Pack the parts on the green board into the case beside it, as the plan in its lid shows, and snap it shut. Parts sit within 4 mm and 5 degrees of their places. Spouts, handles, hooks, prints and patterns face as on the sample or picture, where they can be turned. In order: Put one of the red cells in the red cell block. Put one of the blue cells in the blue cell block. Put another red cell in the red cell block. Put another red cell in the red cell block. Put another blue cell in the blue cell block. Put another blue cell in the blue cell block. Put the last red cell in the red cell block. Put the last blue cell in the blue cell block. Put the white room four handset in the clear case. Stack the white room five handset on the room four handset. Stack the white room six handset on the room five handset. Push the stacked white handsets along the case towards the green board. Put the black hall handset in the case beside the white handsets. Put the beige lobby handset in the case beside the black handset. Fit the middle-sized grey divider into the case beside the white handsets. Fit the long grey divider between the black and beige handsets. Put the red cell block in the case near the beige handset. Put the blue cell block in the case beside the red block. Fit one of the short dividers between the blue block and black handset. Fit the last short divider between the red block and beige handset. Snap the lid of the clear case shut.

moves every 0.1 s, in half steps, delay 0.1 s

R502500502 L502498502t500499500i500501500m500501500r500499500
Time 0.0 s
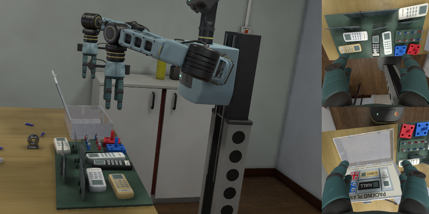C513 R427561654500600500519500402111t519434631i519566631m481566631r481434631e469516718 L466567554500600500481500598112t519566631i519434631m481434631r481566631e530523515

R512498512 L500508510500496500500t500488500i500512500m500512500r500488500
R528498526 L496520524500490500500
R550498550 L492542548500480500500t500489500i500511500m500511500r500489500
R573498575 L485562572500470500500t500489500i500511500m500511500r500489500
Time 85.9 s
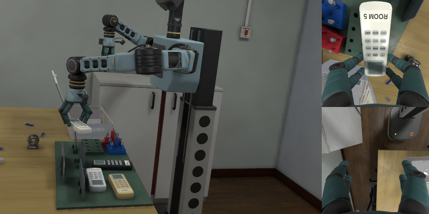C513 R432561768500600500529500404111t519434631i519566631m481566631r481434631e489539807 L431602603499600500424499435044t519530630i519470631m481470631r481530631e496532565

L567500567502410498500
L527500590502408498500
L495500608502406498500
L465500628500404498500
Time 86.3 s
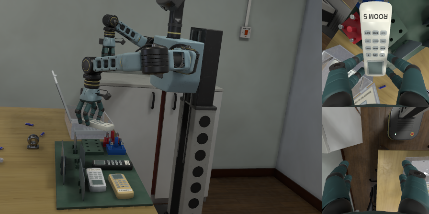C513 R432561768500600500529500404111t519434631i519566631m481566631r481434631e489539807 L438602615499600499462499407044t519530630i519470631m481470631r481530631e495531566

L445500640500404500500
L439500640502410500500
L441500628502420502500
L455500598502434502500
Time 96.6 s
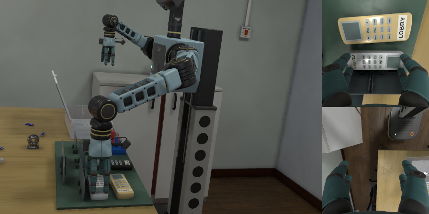C513 R432561768500600500529500404111t519434631i519566631m481566631r481434631e489538807 L464618511500600500526500403108t519562630i519438631m481438631r481562631e519539558

L510502464i500500501
L510502464t500500501
L512502464
L512504464
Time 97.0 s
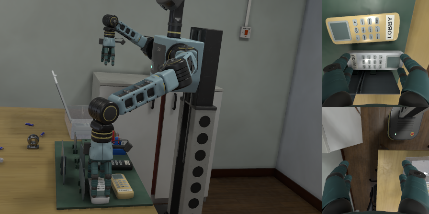C513 R432561768500600500529500404111t519434631i519566631m481566631r481434631e489538807 L465618505500600500526500403108t519562631i519437631m481438631r481562631e515540559

L512504464
L512502464
L510502464i500501500
L510504468r500501500
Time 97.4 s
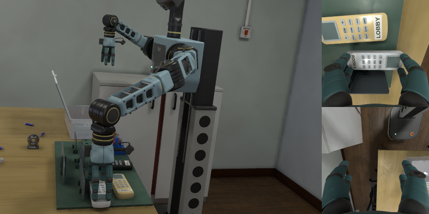C513 R433561768500600500529500404111t519434631i519566631m481566631r481434631e489538807 L467618500500600500526500403108t519562631i519437631m481438631r481562631e509543561

L508504480
hold
Lr500501499
hold
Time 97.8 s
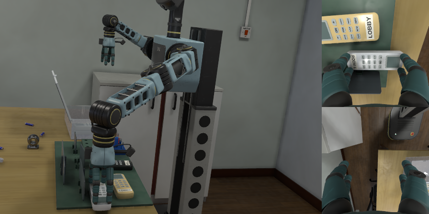C513 R432561768500600500529500404111t519434631i519566631m481566631r481434631e489538807 L468618497500600500526500403108t519562631i519437631m481438631r481562631e501547564

hold
Lt500501499i500502500
hold
Le488508508
hold
Lr500500501
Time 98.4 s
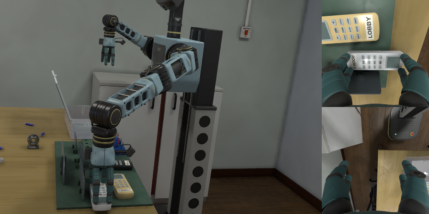C513 R432561768500600500529500404111t519434631i519566631m481566631r481434631e489538807 L468619497500600500526500404108t519562631i519438631m481438631r481563630e500548565

Lr500499501
B500501500
Lt500500501
L500502502e490508508 B500502500
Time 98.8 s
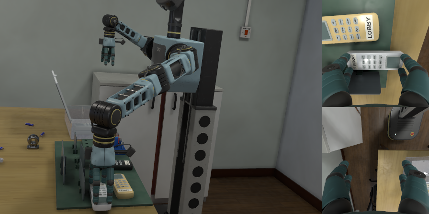C513 R432561768500600500529500404111t519434631i519566631m481566631r481434631e489539807 L468618497500600500526500403109t519563631i519438631m481438631r481563631e499548565

Li500502501m500501501
L500502504 B500502500
Lm500502501
L502504504t500499500m500502500r500499500 B501502500
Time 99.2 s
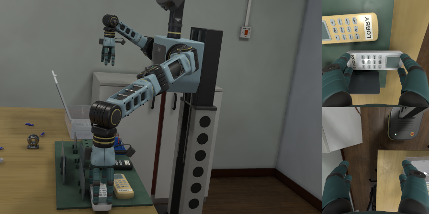C513 R433561767500600500529500404111t519434631i519566631m481566631r481434631e489539806 L468618497500600500526500403108t519562631i519438631m481437631r481562631e497550566

L502504504
L500504504m500502500
hold
B500501500
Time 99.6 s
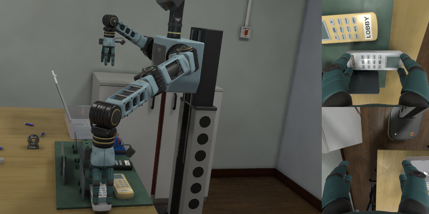C513 R433561766500600500529500404111t519434631i519566631m481566631r481434631e489539806 L468618497500600500526500403108t519562631i519438631m481438631r481562631e495551567

hold
hold
hold
hold
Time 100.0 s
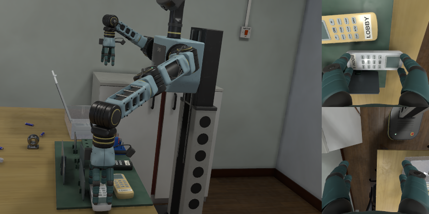C513 R433561766500600500529500404111t519434631i519566631m481566631r481434631e489539805 L468618497500600500526500403108t519562631i519438631m481438631r481562631e495551567

L504500498
L512502494500496500500t500500499
L522502490500492500500
L530502488500488500500
L532502488500488500500
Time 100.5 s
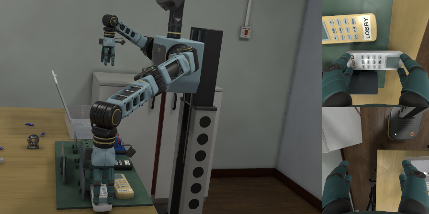C513 R433561766500600500529500404111t519434631i519566631m481566631r481434631e489539805 L469618496500600500528500404107t519562630i519438631m481438631r481562631e497551566

Lm500501501r500500501
Lt500500501
L508502498
Li500501500
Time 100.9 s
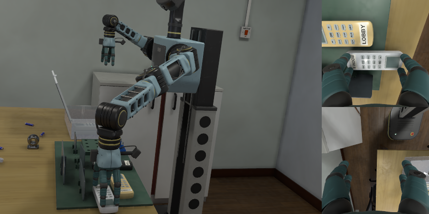C513 R433561766500600500529500404111t519434631i519566631m481566631r481434631e489539805 L472618494500600500532500405108t519562631i519438631m481438631r481562632e498551565

hold
Lr500500499
L502498500t500492500i500509500m500508500r500494499
L502492498t500488500i500513500m500511500r500490499
L500486496t500489500i500512500m500511500r500488500
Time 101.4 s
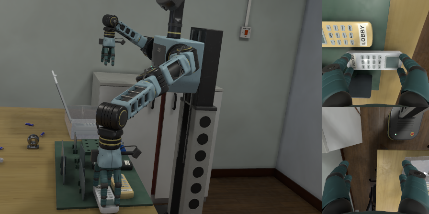C513 R433561766500600500529500404111t519434631i519566631m481566631r481434631e489539805 L473618494500600500532500405094t519555631i519445631m481443632r481557631e498550565

L498476494t500489500i500512500m500511500r500488500e532470478
L498472494t500489500i500512500m500511500r500488500e546458472
L500470498t500489500i500512500m500511500r500488500
L502474500t500496500i500505500m500510500r500495500
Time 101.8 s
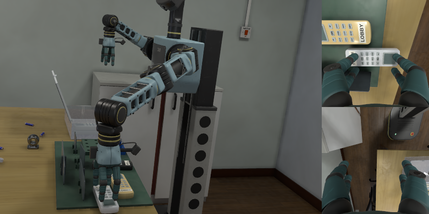C513 R433561766500600500529500404111t519434631i519566631m481566631r481434631e489539805 L472615493500600500532500405066t519541631i519459631m481456632r481543631e503545562

L502476500t500496500i500504500m500504500r500495500
L500478500m500504500r500496500
L502480502t500495499i500508499m500507499r500492499
L502484506t500499500i500501500m500501500r500499500
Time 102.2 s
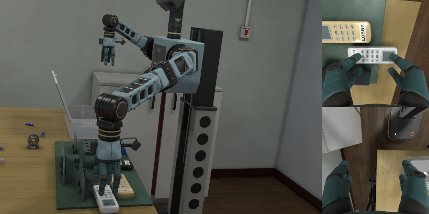C513 R433561766500600500529500404111t519434631i519566631m481566631r481434631e489539805 L472611493500600500533500405058t519537631i519463631m481463631r481537631e505543560

L504490516m500500499r500499500
L502494528m500499500r500501500
L500496542i500499500
L500498550
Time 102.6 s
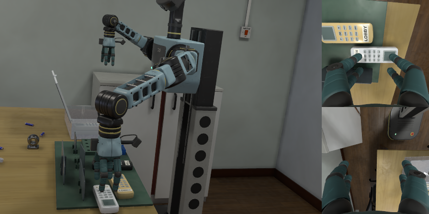C513 R433561766500600500529500404111t519434631i519566631m481566631r481434631e489539805 L472610495500600500533500405058t519537631i519463631m481463631r481537631e514537557

L500498548
L500498540
L500498526
hold
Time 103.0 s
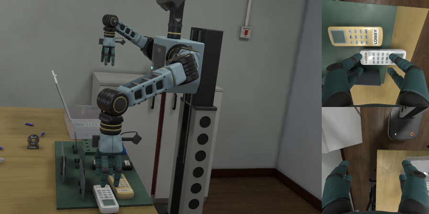C513 R433561766500600500529500404111t519434631i519566631m481566631r481434631e489539805 L472610502500600499533499405058t519537631i519463631m481463631r481537631e522535556

hold
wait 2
L502498502
B501506500
B502518500
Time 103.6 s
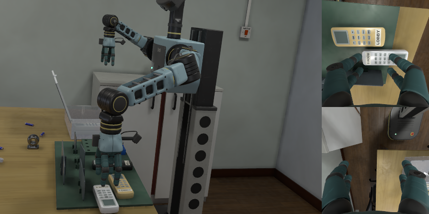C513 R433561766500600500529500404111t519434631i519566631m481566631r481434631e489539805 L472610502500600500533500405058t519537631i519463631m481463631r481537631e523535555

B503532499
B504538499
B503533499
B502518500
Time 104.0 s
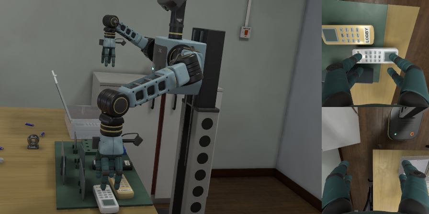C513 R435560753500600500529500404111t519434631i519566631m481566631r481434631e492539792 L474610490500600500532500405058t519537631i519463631m481463631r481537631e525535542

hold
hold
hold
hold
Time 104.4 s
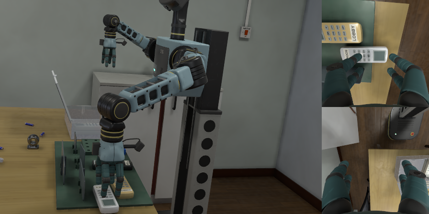C513 R436561752500600500529499404111t519434631i519566631m481566631r481434631e492539791 L474609488500600499532499405058t519537631i519463631m481463631r481537631e525534541

hold
hold
hold
hold
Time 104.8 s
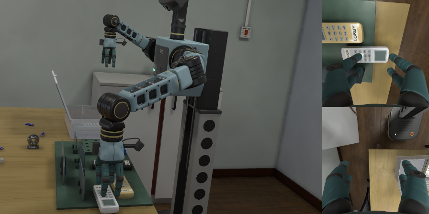C513 R436560751500600500529500404111t519434631i519566631m481566631r481434631e492539791 L474611487500600500532500405058t519537631i519463631m481463631r481537631e525535541

hold
hold
hold
L502488500500490500500
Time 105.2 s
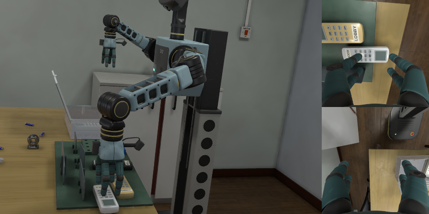C513 R436561751500600500529500404111t519434631i519566631m481566631r481434631e492539791 L474610488500600500532500405058t519537631i519463631m481463631r481537631e525534541

L502480502500478500500
L502478502500460500500
L502484502500446500500
L502492502500432500500
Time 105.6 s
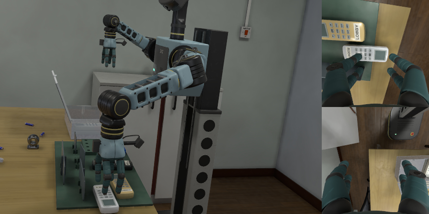C513 R436561751500600500529500404111t519434631i519566631m481566631r481434631e492539791 L474608488500600500544500410058t519537631i519463631m481463631r481537631e526534541

L502496502500422500500
L502496502500414500500
L502496502500412500500
L502498502500410500500
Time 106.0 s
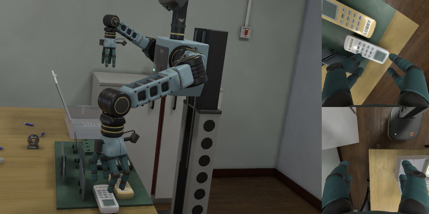C513 R436561751500600500529500404111t519434631i519566631m481566631r481434631e492539791 L474607488500600500575500434058t519537631i519463631m481463631r481537631e526534541

L502500502500412500500
L502500502500410500500
L502502500500412500500
L502502500500412500500
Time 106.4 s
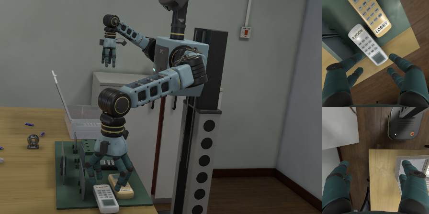C513 R436561751500600500529500404111t519434631i519566631m481566631r481434631e492539791 L474607488500600500597500476058t519537631i519463631m481463631r481537631e526534541

L502506500500416500500
L502510502500424500500
L502518502500438500500
L502532502500458502500e492504500
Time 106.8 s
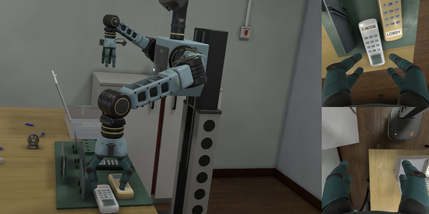C513 R436561751500600500529500404111t519434631i519566631m481566631r481434631e492539791 L474609488500600500598499519058t519537631i519463631m481463631r481537631e526534541

L504542502e488506500
L504536502
hold
hold
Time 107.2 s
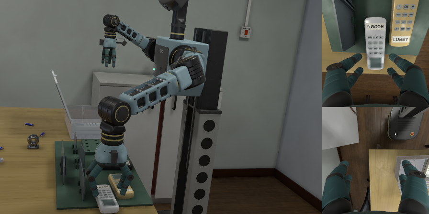C513 R436561751500600500529500404111t519434631i519566631m481566631r481434631e492539791 L475614488500600500595500532058t519537631i519463631m481463631r481537631e524535541

hold
hold
L500516500498500498500
L500532500498498498500
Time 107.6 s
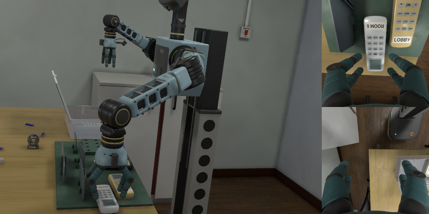C513 R436561751500600500529500404111t519434631i519566631m481566631r481434631e492539791 L475615488500600500595500532058t519537631i519463631m481463631r481537631e524535541

L500544500
L500542502
L500530502
hold
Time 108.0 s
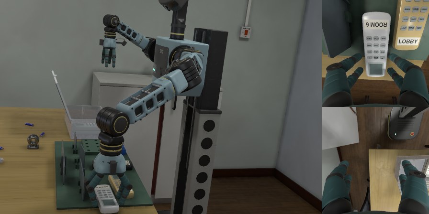C513 R436561751500600500529500404111t519434631i519566631m481566631r481434631e492539791 L474622488501600500594499533058t519537631i519463631m481463631r481537631e521538542

hold
hold
hold
Lt500494500i500506500m500506500r500494500
Lt500498500i500503500m500503500r500497500
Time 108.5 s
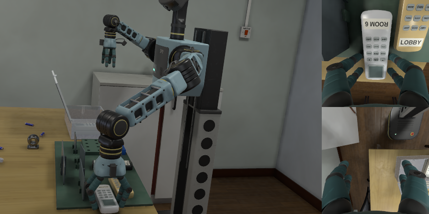C513 R436561751500600500529500404111t519434631i519566631m481566631r481434631e492539791 L474622488501600500594500533056t519536631i519464631m481464631r481536631e521538542

Lt500493499i500512499m500512499r500488499
Lt500495500i500505500m500505500r500495500
Lt500495500i500505500m500501500r500500501
Lt500495499i500508499m500508499r500492499
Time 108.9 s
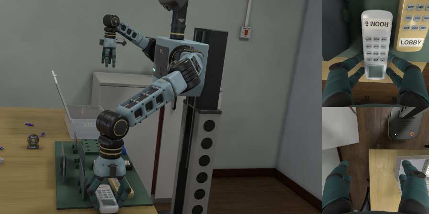C513 R436561751500600500529500404111t519434631i519566631m481566631r481434631e492539791 L474622488501600500594500533047t519532631i519469631m481468631r481532631e521538542

Lt500489497i500519495m500519495r500480495
Lt500482495i500528491m500529491r500471491
L502496502
L502474502
L500448506t500484496
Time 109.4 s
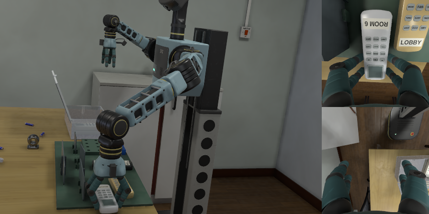C513 R436561751500600500529500404111t519434631i519566631m481566631r481434631e492539791 L474622488501600500594500533044t519530631i519470631m481470631r481530631e521538542

L496418522500504500500
L490398544500508500500
L481402570500522500500
L475420592500534500500
